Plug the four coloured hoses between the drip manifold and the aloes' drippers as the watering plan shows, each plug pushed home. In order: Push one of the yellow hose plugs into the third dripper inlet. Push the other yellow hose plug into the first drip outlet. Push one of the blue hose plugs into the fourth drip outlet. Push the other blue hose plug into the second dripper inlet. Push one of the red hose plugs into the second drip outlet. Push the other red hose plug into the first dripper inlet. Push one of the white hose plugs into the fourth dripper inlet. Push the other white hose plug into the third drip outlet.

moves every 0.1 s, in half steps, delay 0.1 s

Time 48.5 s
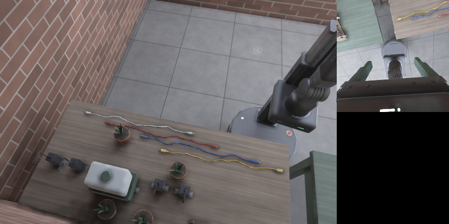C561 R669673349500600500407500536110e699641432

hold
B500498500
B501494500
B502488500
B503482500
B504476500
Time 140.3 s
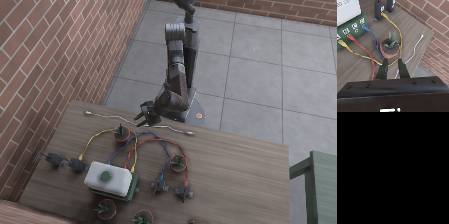C561 R456746371430571491462474589025e508693466

R410522565488524500500
R407524561488524500500
R404524555487524502500
R401524548489526503500
R399524543489526503500
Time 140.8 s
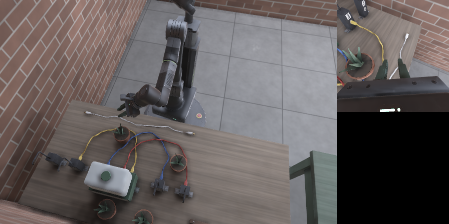C561 R434752386428570498481484597025e511693469

R397526537491524504500
R395528534491524504500
R393530528491524504500
R394530526491524504500
R399530522490524506500
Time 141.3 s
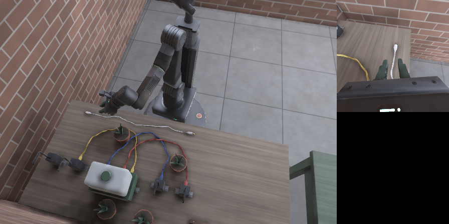C561 R406760395428568508504493600025e507693458

R407530520492524507500
R427530512493522505500
R451526507494516503500
R477514501496508503500
R493504501
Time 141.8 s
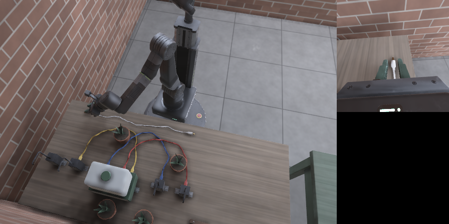C561 R386768399428567517523500597025e493695444

hold
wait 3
R504500497
hold
hold
R502498501
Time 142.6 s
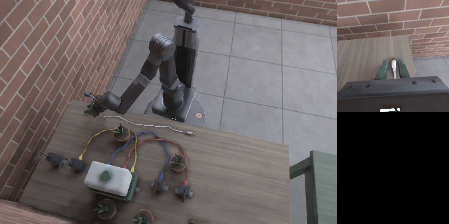C561 R387768399427567517523500597025e493695444

hold
R502502501
R496526503499502502500
R491550504
R492554502502500501500
R495540502
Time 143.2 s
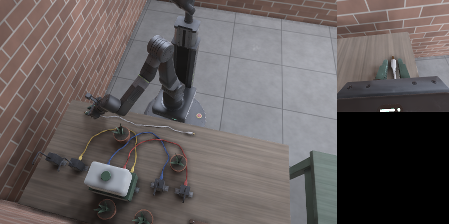C561 R385776399427566518523500597025e490696441

R498522504
hold
hold
hold
hold
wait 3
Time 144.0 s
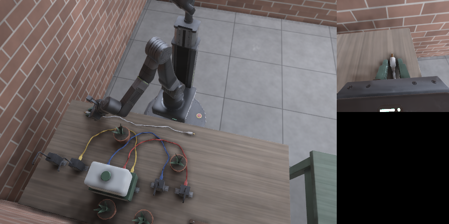C561 R385779400427566518523500597025e489697440

hold
R500498500500500500475
hold
hold
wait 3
R500488496500494500500
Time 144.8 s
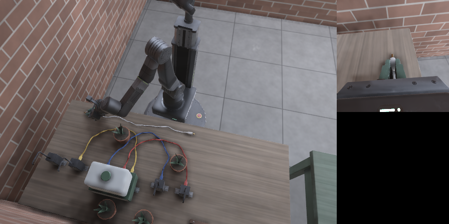C561 R385779400427566518523500597013e489697440

R496466486500484500500
R490456476499476502500
R487462465499468502500
R484472459500464500500
R483478456500464500500
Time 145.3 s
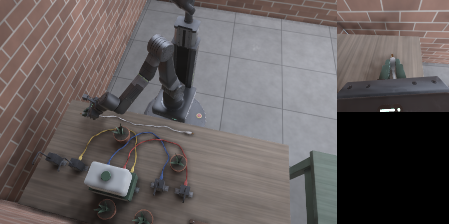C561 R382771393425566503503500600013e491696443

R481486455498464499500
R483490456498462499500
R482492458500462500500
R482492458500464500500
R483494456500464500500
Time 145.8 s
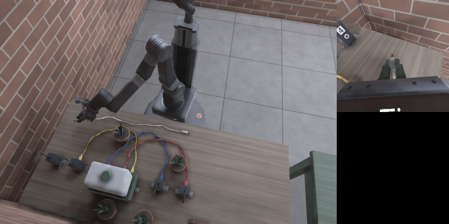C561 R376768381430566475467500594013e489696442

R485492457500462500500
R484488459500462500500
R482486458500464500500
R483486456500464500500
R484486455500462500500
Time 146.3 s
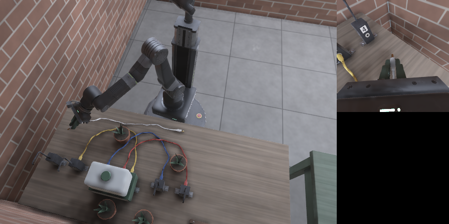C561 R372766370440566455440500580013e484698440

R486488456500462500500
R485494457500462500500
R483502456500462500500
R482510458500462500500
R485516457499462502500
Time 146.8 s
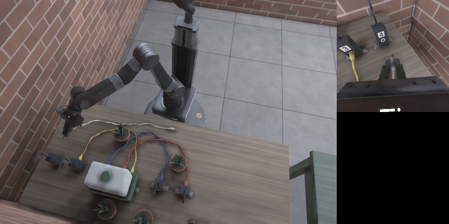C561 R366765357462567436414500552013e471703434

R485522457499462502500
R485524457499464502500
R486524463500468500500
R491516475500478500500
R500506488499490502500
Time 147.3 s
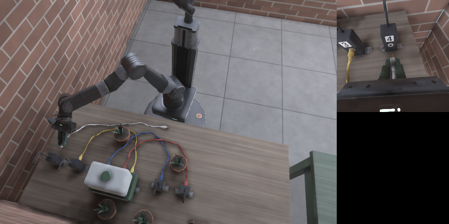C561 R362771347481567428403500526013e458711428

hold
hold
hold
hold
R502498501
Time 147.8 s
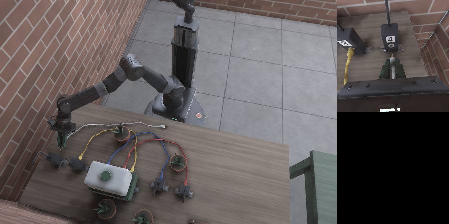C561 R362772346482566427403499524013e456712427

hold
R500496491
R497492476
R495492468
R496494475500500500500
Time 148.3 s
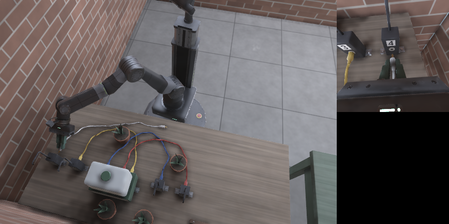C561 R361771343482566427403499524013e456713426

R498496483
R499496486
R500498484
R497498480
R495500477
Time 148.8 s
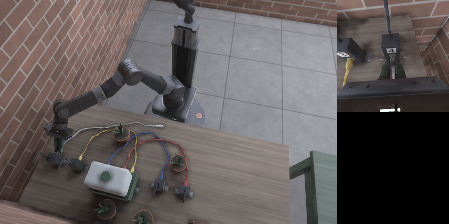C561 R360771338482567427403500523013e454716422

R494500474497500501500
R494500474
R496500482
hold
hold
hold
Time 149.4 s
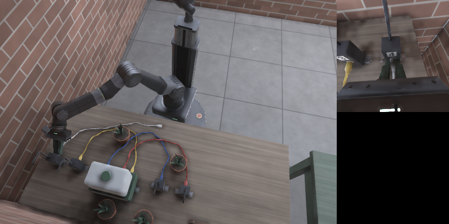C561 R360771336483567428403500523013e452718420

R499500493
R503498504
R503498506
hold
hold
R504498502502500501512
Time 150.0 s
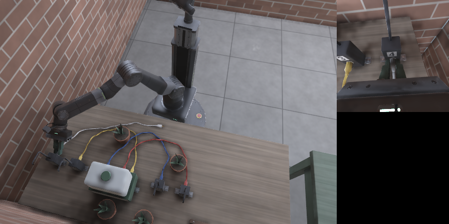C561 R360771336482566427403500524013e453716421

hold
R503498504
hold
hold
hold
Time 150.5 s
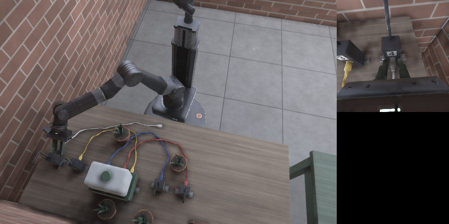C561 R360771337482566427403499524025e453716421

hold
hold
R515474522501492498500
R532450542504482497500
R551438557505474498500
R567450557508466498500
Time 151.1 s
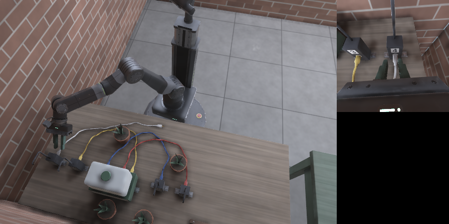C561 R366763344491568427401500513025e456713426

R575460555511462497500
R580470550511460497500
R582476550510460499500
R585482549510460499500
R588486548510462499500
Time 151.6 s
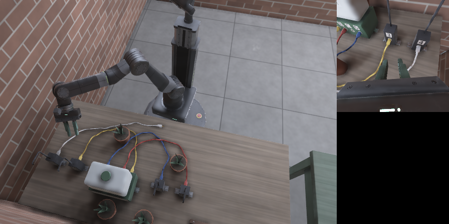C561 R386755358516574435403502478025e463707433

R590492547510462499500
R595496547510460499500
R596498546512460500500
R599498545511460501500
R600498543511460501500
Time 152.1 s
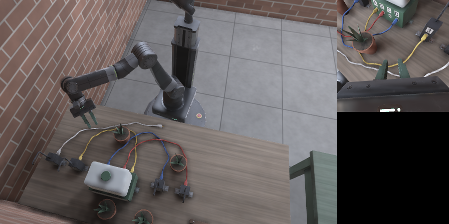C561 R407754369534579449414504449025e471702437

R600498541510460503500
R601500540509460505500
R603500536508462507500
R601500532507462508500
R602502526506462510500
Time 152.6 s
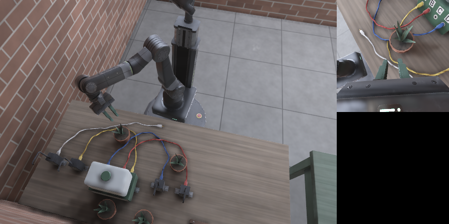C561 R436754380545585471440505421025e490695445

R605506521506462510500
R607512513505462512500
R608518507502462513500
R608524498500464512500
R607530492500466512500
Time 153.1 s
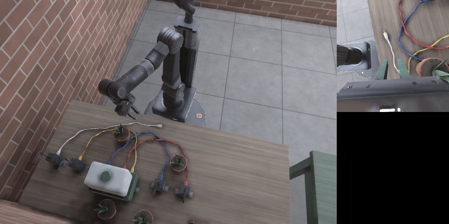C561 R465758383542590489470503405025e505693455

R600534489500466512500
R589536487499468511500
R566536488497474510500
R544530490496480507500
R523518495498488504500
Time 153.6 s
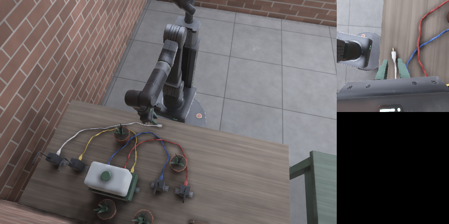C561 R484767380535594498494500400025e508693460

R507506499500496500500
hold
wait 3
R500500500
R498500499
hold
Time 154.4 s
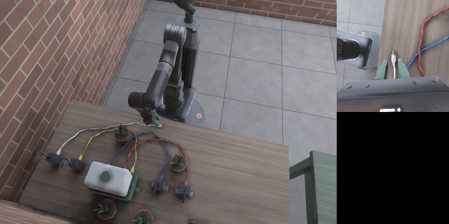C561 R486768380534594499498500400025e508693460

R500500500
hold
hold
R505528498500504500500
R510554499500508500500
R510556499
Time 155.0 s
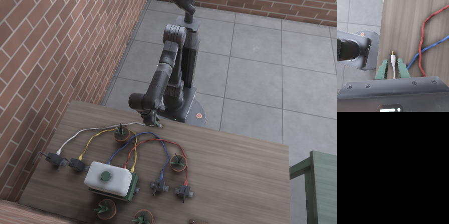C561 R487772379534594499496500400025e508693460

R507542499
R503524499
hold
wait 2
R502500501500500500475
hold
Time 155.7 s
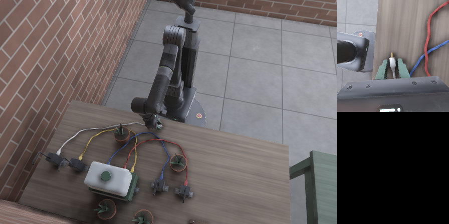C561 R488780379534594498494500400025e508693458

hold
hold
hold
hold
R489488503499504502500
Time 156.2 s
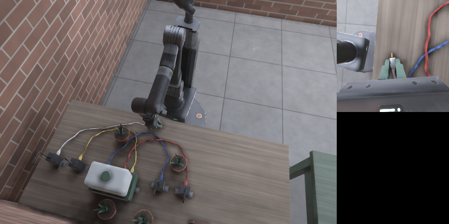C561 R488780379534594498494500400013e508693458

R474468506496510503500
R448458512494516503500
R419464519492522507500
R398472519492526511500
R390476517493526512500
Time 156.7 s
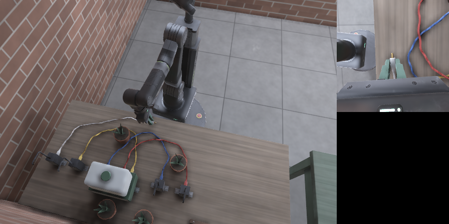C561 R474772382530595489480494402013e509693462

R389476512495526513500
R388476505495528513500
R388474496497530514500
R387472486498532512500
R390472472498534512500
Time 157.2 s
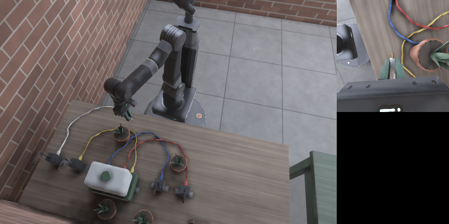C561 R442765383514597478454486412013e504693455

R396474457499534511500
R404474445500536512500
R415476435500538512500
R428476431499538511500
R441480429499536511500
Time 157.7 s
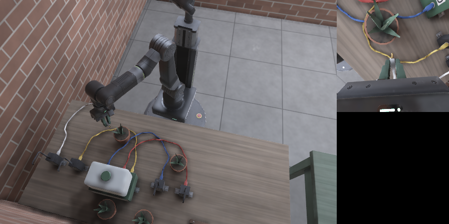C561 R419758370498597476431482430013e493695443

R454482429499536511500
R466486433498538512500
R477490437498538512500
R487494440498536512500
R496500441499536511500
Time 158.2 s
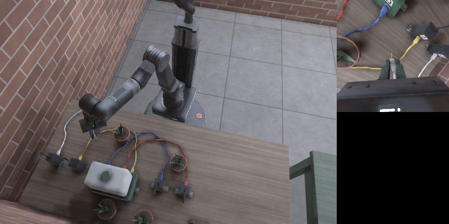C561 R408755350479596480413472460013e486700428

R506506444500536509500
R514512449500538509500
R524518452498538508500
R535522457496536507500
R543524462497536505500
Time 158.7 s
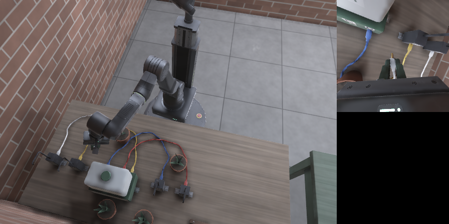C561 R411758337467594487407466489013e486703419

R551524466494538506500
R559522471492536510500
R568518476489534512500
R577516481485530515500
R572520485482516515500
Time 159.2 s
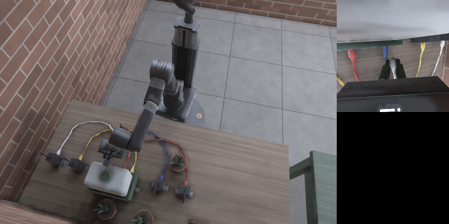C561 R427764329456590493412458522013e493704414

R557524488481496510500
R532528488481482501500
R508528486485480494500
R496520486492484493500
hold
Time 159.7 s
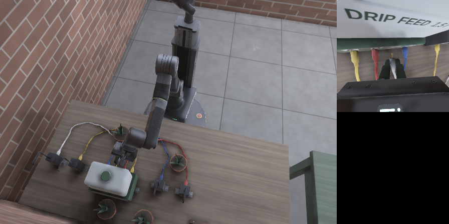C561 R436771325454586477412459523013e499701420

R500498500498498499500
hold
hold
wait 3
R503500504
hold
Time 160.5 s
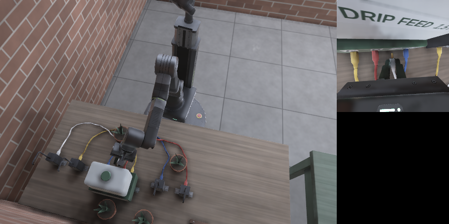C561 R436772324455586476411460521013e498701420

R501498503
hold
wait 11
R498498499
R497498494
R498498492
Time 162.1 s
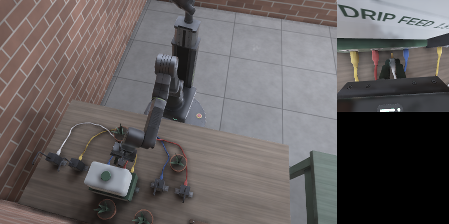C561 R436772324455586476411460521013e498701420

R498498492
R497498489
R498498487
R499498493
R498498495
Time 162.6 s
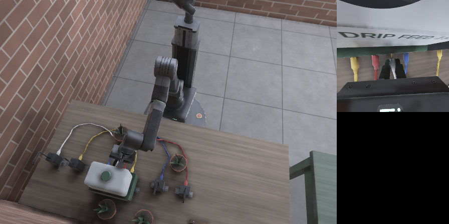C561 R435772321455586476411460521013e497702417

hold
hold
R498498492
R495500484496500503500
R493500480
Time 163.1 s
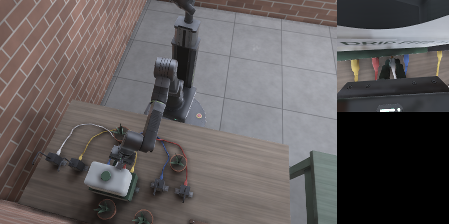C561 R435772320455586476411460521013e497703416

R492500477495498502500
R492500477
hold
hold
R497500496497500501500
R500498504499500502500
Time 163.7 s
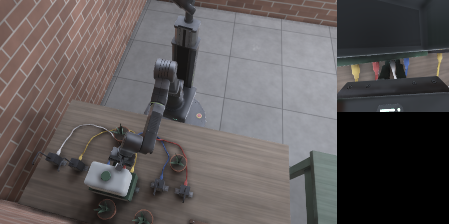C561 R435772319455586476411460521013e497704415

R502498505
hold
hold
R500498504500500500515
hold
hold
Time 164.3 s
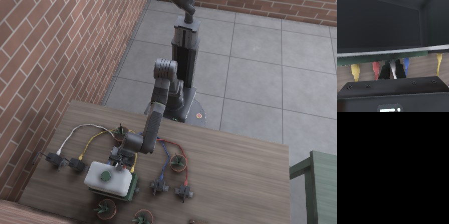C561 R435772319455586475411459521013e497703416

hold
hold
R502498501
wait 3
R507472513496500498500
R512446527495498497500
